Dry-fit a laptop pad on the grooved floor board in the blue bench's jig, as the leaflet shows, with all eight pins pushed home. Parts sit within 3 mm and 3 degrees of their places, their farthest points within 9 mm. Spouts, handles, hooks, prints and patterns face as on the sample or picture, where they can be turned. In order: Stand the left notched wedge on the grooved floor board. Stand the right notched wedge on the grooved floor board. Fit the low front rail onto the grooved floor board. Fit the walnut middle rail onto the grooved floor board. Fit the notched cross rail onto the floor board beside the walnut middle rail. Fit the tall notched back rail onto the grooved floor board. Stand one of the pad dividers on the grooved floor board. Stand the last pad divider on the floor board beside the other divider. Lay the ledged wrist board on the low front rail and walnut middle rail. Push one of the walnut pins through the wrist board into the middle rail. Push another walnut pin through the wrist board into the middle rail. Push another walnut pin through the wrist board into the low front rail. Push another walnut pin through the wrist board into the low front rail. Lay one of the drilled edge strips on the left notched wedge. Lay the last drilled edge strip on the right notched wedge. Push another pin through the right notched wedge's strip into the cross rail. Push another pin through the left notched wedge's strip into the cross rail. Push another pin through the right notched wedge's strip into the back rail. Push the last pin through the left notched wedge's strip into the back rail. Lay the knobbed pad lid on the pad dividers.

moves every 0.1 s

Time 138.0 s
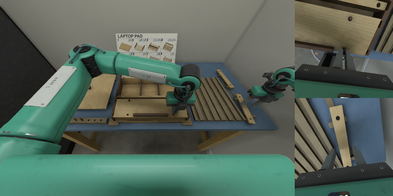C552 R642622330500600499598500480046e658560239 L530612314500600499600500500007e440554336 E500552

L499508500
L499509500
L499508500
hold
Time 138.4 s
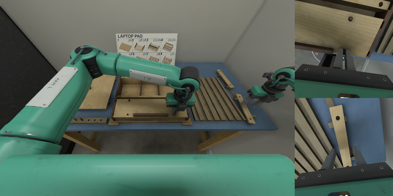C552 R642623330500600499598500480046e658560239 L530614314499600499600501500007e441556336 E500552

L499504499
hold
hold
L499505499
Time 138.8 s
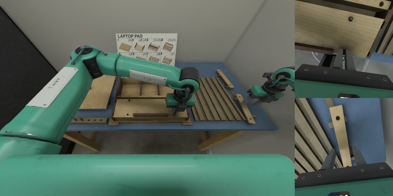C552 R642623330500600499598500480046e658560239 L530615314499600499600501500007e441556336 E500552

L499509499
L499510500
L499509500
L499507499
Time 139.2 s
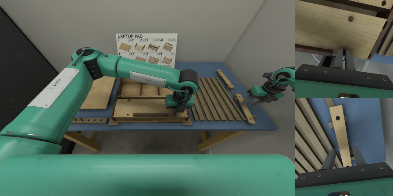C552 R642623330500600499598500480046e658560239 L530617314499600499600501500007e441557336 E500552

hold
hold
hold
L499502499
L499501499500500499510
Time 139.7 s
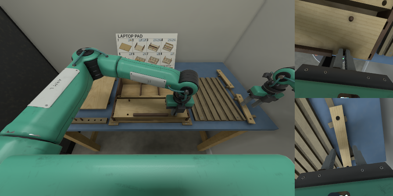C552 R642623330500600499598500480046e658560239 L530618314500600500600500500007e441557336 E500552

hold
L499500499
hold
L499497499
L498490499
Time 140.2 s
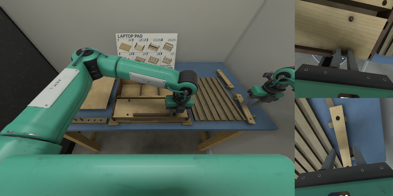C552 R642622330500600499598500480046e658560239 L530618314500600499600500500017e440557335 E500552

L495481499500500500504
L480474499
L464473499
L452483498
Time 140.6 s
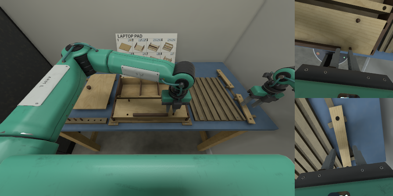C552 R642623330500600499598500480046e658560239 L522608314500600499600500500021e432552335 E500552

L445494498
L443500498
L443500497
L443500497
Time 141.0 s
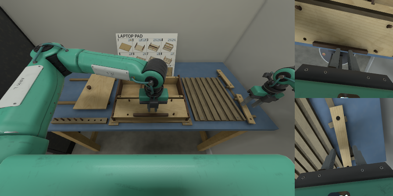C552 R642622330500600499598500480046e658560239 L499607313501600499600499500021e408552332 E500552

L443500498
L443500498501500500500
L443499497
L443499497e442500465
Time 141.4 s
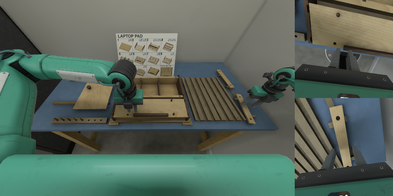C552 R642623330500600499598500480046e659560239 L475607312501600500600499500021e383554322 E500552

L443500498e443499459
L443500498
L443500497
L444499497
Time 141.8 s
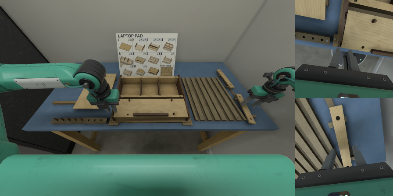C552 R642622330500600499598500480046e659560239 L454606311502600500600498500021e358554302 E500552

L443500497e458503441
L443499498499500501500e463501439
L443500497e469501437
L444503497
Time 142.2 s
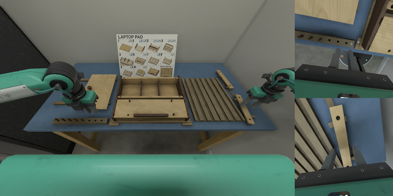C552 R643624330500600499598500480046e659560239 L428608311502600499600498500021e342557275 E500552

L446506498
L457517498
L470528498
L485527499
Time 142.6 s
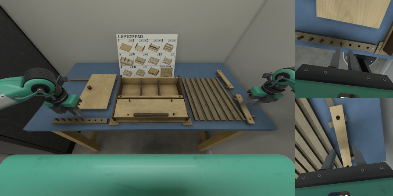C552 R643623331500600499598500480046e659560240 L409615310502600500600498500021e335559254 E500552

L494519499
L499509499
L500502499
hold
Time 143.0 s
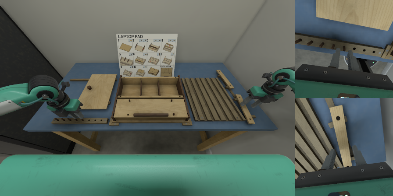C552 R642623331500600499598500480046e659560239 L408620310501600500600499500021e335560252 E500552

hold
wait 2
L500505499
L500511499
L500512499
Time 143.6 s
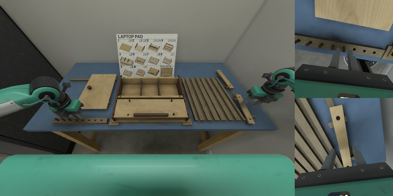C552 R642623331500600499598500480046e659560239 L408621310501600500600499500021e335560252 E500552

L500509499
L500505499
hold
hold
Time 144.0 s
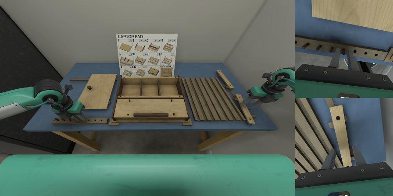C552 R642623331500600499598500480046e659560239 L408625310501600500600499500021e335561253 E500552

L499499499500500500479
hold
hold
L500500499
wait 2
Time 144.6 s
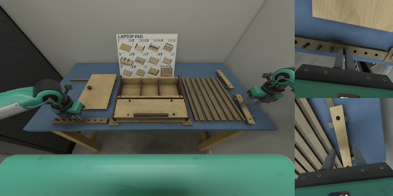C552 R642623331500600499598500480046e659560239 L408625310501600500600499500007e335561253 E500552

L500491499
L502482499
L513474500
L527471501
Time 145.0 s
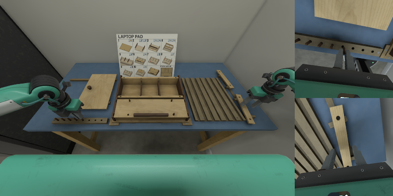C552 R643623331500600499598500480046e659560239 L410618310501600500600499500007e336560255 E500552

Re500499501 L540477502e512493548
L549485502
L553489502
L554490502
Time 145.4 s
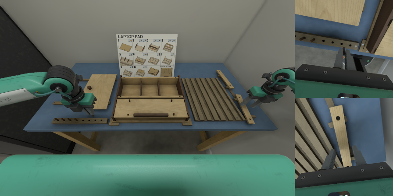C552 R642623331500600499598500480046e659560239 L427611311501600499600499500007e343558278 E500552

L553490501
L553490502e541492559
L553489502e545488555
L552490502
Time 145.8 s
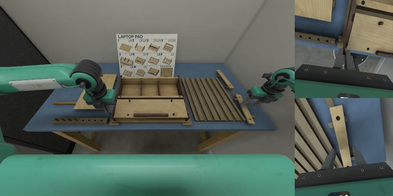C552 R642623330500600499598500480046e659560239 L453607312500600499600500500007e360554304 E500552

L548491501
L541494500
L526502500
L511508500
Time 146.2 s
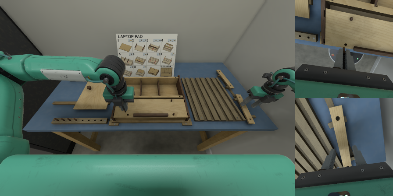C552 R642623330500600499598500480046e658560239 L470605313500600499600500500007e377552318 E500552

L502508499
L499505499
hold
L499501499
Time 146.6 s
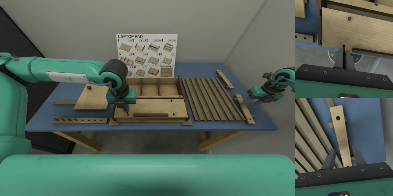C552 R642623330500600499598500480046e659560239 L471607313501600499600499500007e378554319 E500552

hold
hold
hold
hold
L500504499
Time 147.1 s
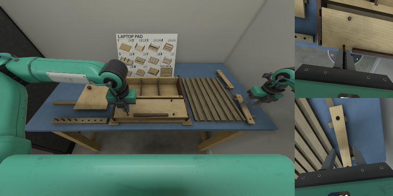C552 R642623330500600499598500480046e659560239 L471608313501600499600499500007e378554319 E500552

L500509499
L499511499
L499509499
L499507499
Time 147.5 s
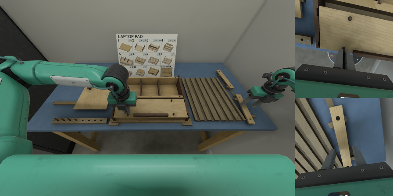C552 R642623330500600499598500480046e659560239 L471612313500600499600500500007e378557319 E500552

L499506499
L499507500
L499508500
L499508500
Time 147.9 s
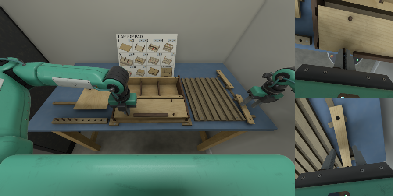C552 R642623330500600499598500480046e659560239 L471614313500600499600500500007e378558319 E500552

L499508500
hold
hold
hold
L499506499
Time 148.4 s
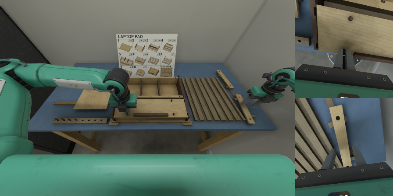C552 R642623330500600499598500480046e659560239 L471615313500600499600500500007e378559319 E500552

L499509499
L499510500
L499509500
hold
